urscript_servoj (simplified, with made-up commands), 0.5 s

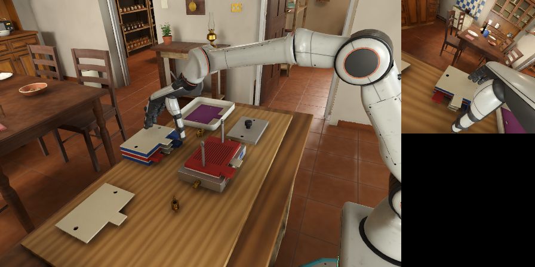R joints 6 26 77 0 45 -16, 804 -12 106, 5 15 -99, 100 -9 3, 136, tips 21 -14 176, 29 146 178, 5 147 178, -18 148 173, -39 145 146. Torso joints 379. Base. Camera 302 627 566, 41 -75 -52, -89 -46 -5
servoj([0.0987, 0.4536, 1.3409, 0.0044, 0.7801, -0.2831])
rq_move(0)
set_thumb([0.021, -0.014, 0.176])
set_index([0.029, 0.146, 0.178])
set_middle([0.005, 0.147, 0.178])
set_ring([-0.018, 0.148, 0.173])
set_little([-0.039, 0.145, 0.146])
set_torso([0.379])
set_base([0.000, 0.000, 0.0000])

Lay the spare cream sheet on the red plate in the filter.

servoj([-0.1043, 0.4651, 1.3230, -0.1945, 0.7668, 0.0294])
set_index([0.029, 0.147, 0.177])
set_middle([0.006, 0.147, 0.178])
